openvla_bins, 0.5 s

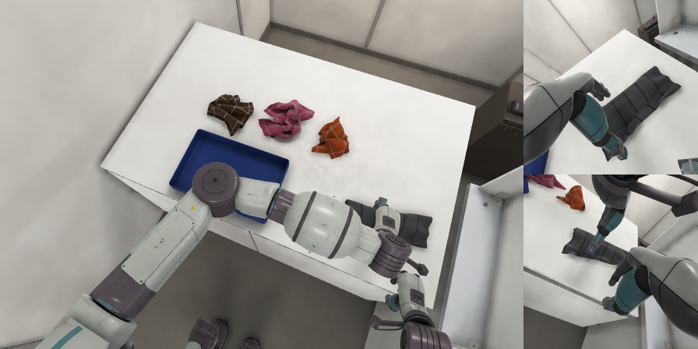R 389 342 873, 4 35 93, 45 -84 30, 16, tips 21 33 153, 23 83 155, 9 54 93. L 367 174 937, 3 36 93, -35 88 -32, 119, tips 22 13 152, 30 -128 154, 6 -130 154. Base. Camera 1847, -4 -36 -93

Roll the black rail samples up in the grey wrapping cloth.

128 128 128 128 128 128 34 128 128 128 128 128 128 128 128 128 154 110 138 127 125 119 191 128 119 128 128 137 128 128 139 128 128 128 128
